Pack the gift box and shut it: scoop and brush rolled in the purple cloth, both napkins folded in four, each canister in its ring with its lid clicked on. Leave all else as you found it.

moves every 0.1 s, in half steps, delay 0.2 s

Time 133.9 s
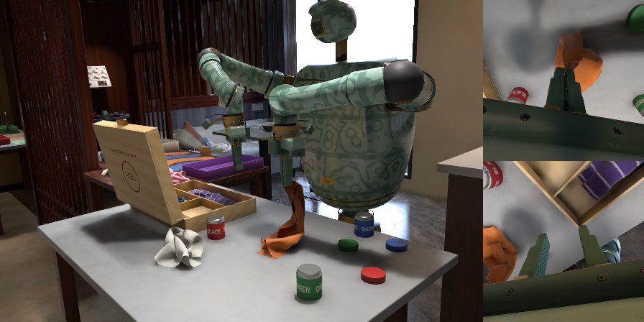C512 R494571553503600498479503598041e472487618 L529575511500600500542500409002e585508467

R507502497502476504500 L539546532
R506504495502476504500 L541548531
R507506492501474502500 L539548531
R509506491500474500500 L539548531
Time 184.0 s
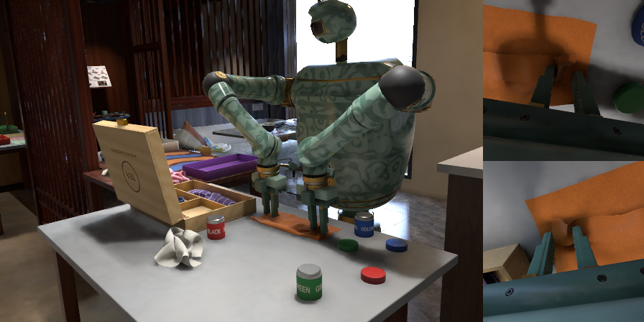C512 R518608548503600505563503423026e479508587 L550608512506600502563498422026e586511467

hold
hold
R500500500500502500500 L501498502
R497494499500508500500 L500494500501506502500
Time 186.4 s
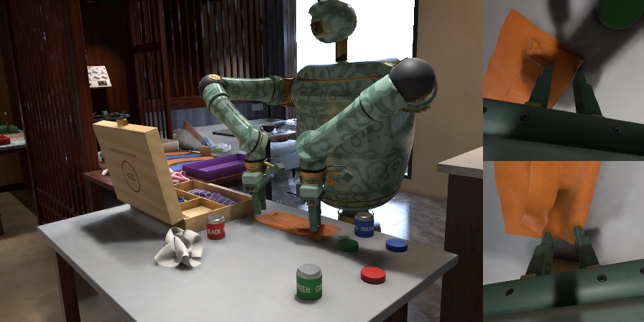C512 R509603542505600502455505411029e475510594 L546603506504600504459506409029e590507465

R490506493504534503500 L495506494500534500500
R494504496501528502500 L496504495500528500500
R496504497501520502500 L499504498500520500500
L500502500500510500500
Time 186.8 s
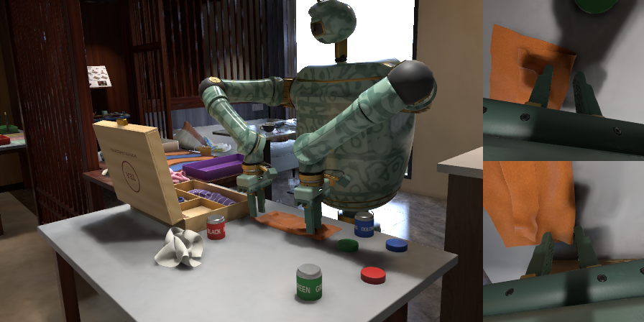C512 R507605541504600504433506426029e475512593 L545604505504600504438506422029e589508465

R500500500500502500500 L500500500500504500500
hold
hold
R500510500 L500510500
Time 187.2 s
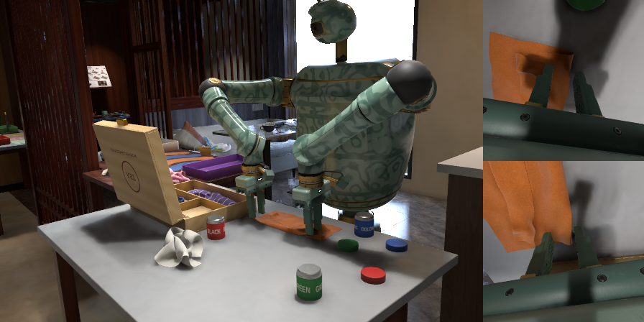C512 R507605541504600504429505430029e475513593 L545605504505600504432506427029e588508466

R498520501500502500500 L498520501499498503500e499520498
L498516501e503518496
R501504502
hold
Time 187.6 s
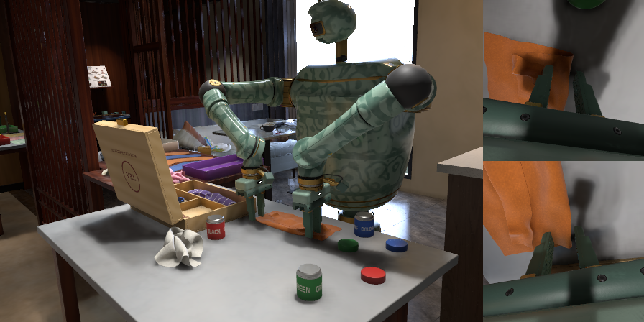C512 R506608541504600504428506431029e475515593 L544608505504600503433505426029e588510466

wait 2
R500500500
R500502500 L503502501
hold
R502504499 L500502500
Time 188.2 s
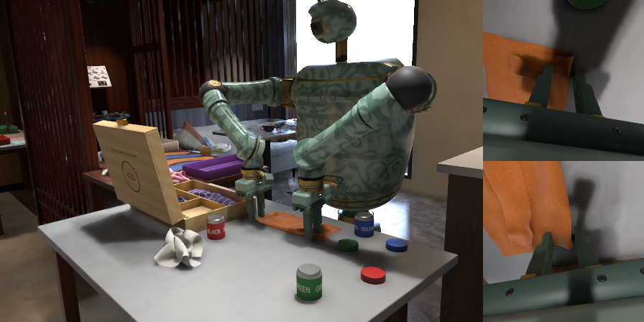C512 R506608541504600503428505431029e475515593 L544608504504600503433505426029e588511465

L500502500
R501504502500500500495 L501504502500500500495
hold
R501502502 L500502500
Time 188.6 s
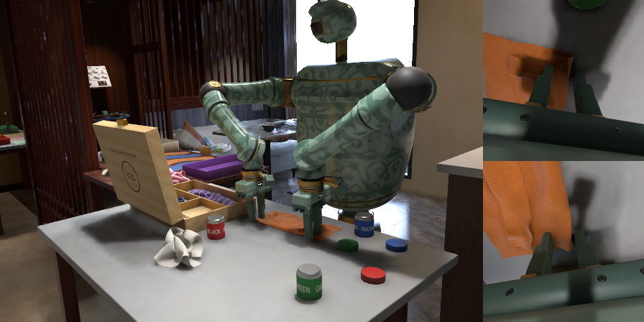C512 R507609541504600504428505431029e475516592 L544608504504600503433505426029e588511465

R500502500 L500502500
R500504500500500500494 L503502501500500500496
R500504500500500500496 L503502501
R501504502498500501497 L500502500500500500494
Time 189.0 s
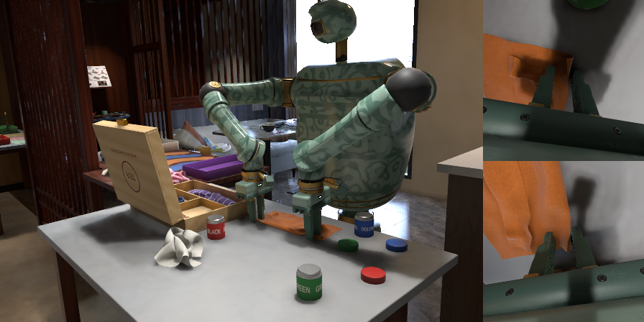C512 R507610541504600504428505431024e475516592 L544609504504600503433505426024e588512466

L500504500500500500496
hold
hold
R500502500500500500495 L500502500500500500495
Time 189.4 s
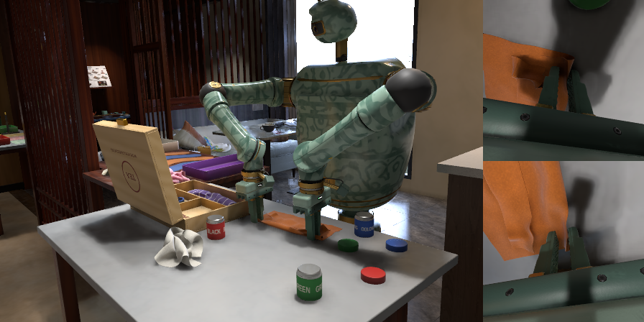C512 R507610541504600503428505431016e475516593 L545610505504600503433505426014e588512466

hold
R501502502500500500497 L500502500500500500497
hold
R501504502502500499497 L503502501500500500497
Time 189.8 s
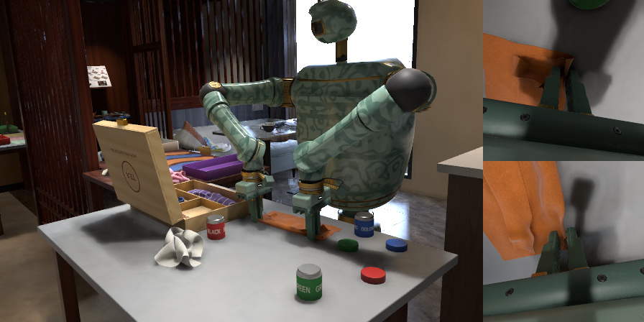C512 R507610541504600503428505430011e475516592 L545609505504600503433505426011e588512466

hold
R501504502500500500500
R501502502
hold
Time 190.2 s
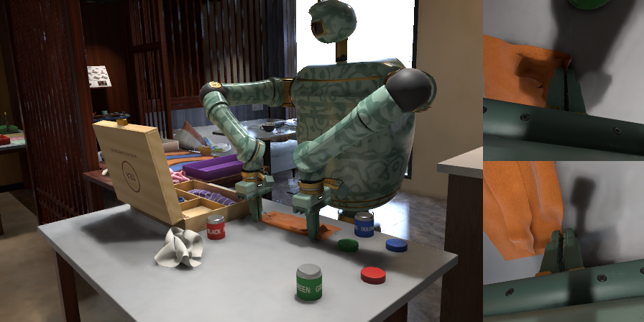C512 R506610541504600503428505430005e475516592 L545609505503600503433505426002e588512465

R501504502500500500490
hold
R501502502
hold
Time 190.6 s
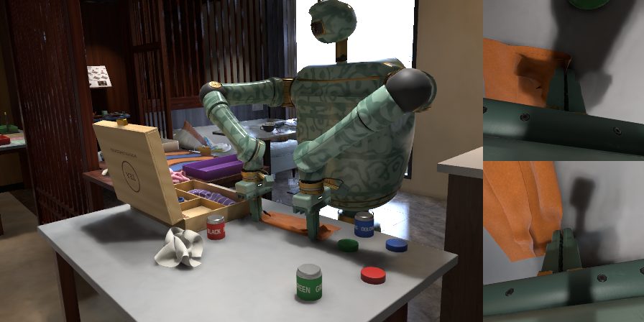C512 R507610541504600503428505430002e475516592 L545609505503600503433505426002e588512465

R501504502
hold
L500504500
hold
L500502500
R499502503
hold
R501504502
hold
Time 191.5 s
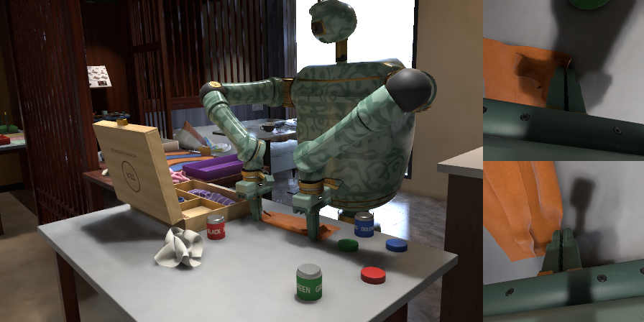C512 R507610541504600503428505430002e475516592 L545609505504600503433505426002e588512466

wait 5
R499502503
hold
R501504502
hold
hold
hold
L500504500
hold
L500502500
hold
hold
